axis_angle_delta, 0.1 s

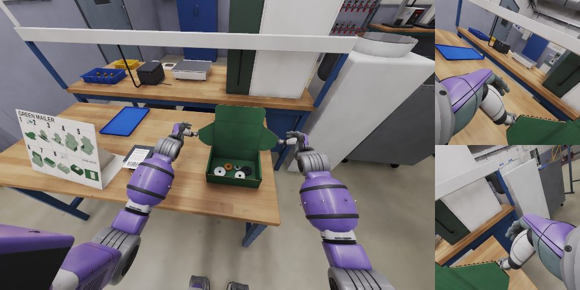R 589 -222 176, 69 53 -50, 61 -79 0, 53, tips 14 14 124, 21 83 125, 4 83 125, -12 83 122. L 591 187 175, 68 -54 -50, -62 -78 0, 53, tips 13 -15 124, 21 -83 125, 4 -83 126, -13 -84 122. Base. Head 7 47. Camera 93 10 626, 67 9 -73, 13 -99 0

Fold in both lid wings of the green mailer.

right position: -1.5 1.5 0.1; rotation: 0.35 0.14 -0.92 0.2; gripper: 6.2; thumb: 0.2 -0.8 0.0; index: 0.0 0.0 0.0; middle: 0.0 0.0 0.0; ring: 0.0 0.0 0.0
left position: -1.5 -1.5 0.1; rotation: -0.58 -0.01 0.81 0.1; gripper: 6.2; thumb: 0.3 0.9 0.1; index: 0.0 0.0 0.0; middle: 0.0 0.0 0.0; ring: 0.0 0.0 0.0
base: 0.0 0.0 0.0
head: -0.1 0.0
